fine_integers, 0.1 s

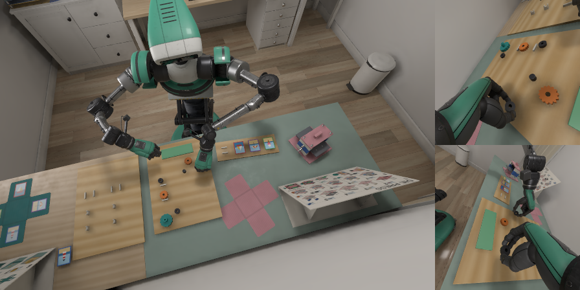R 495 -155 105, -1 1 -100, 16 99 1, 17, tips 14 32 124, 24 62 125, 6 64 125, -10 43 56, -22 42 51. L 557 79 44, -3 2 -100, -94 35 3, 10, tips 15 -27 124, 15 -61 125, 7 -45 63, -10 -43 56, -22 -42 51. Base. Camera 909 179 1021, -43 -2 -90, 3 100 -4
49521,-15521,10498,-2454,-31232,-140,1665,1414,3161,12405,2356,6248,12505,571,6404,12549,-991,4319,5552,-2178,4206,5067,55676,7938,4444,17817,-25684,-465,1033,1523,-2745,12420,1540,-6087,12543,666,-4468,6273,-1011,-4299,5572,-2186,-4168,5088,0,0,0

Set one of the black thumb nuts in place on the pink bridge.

49547,-15524,10472,-2453,-31228,-134,189,1645,5069,11794,2174,5247,12190,570,5473,12153,-1023,4262,5563,-2139,4205,5063,55724,7977,4268,16976,-24576,872,0,1680,-4360,12009,1778,-4480,11961,660,-4417,6295,-1043,-4246,5583,-2146,-4167,5089,-4,7,1
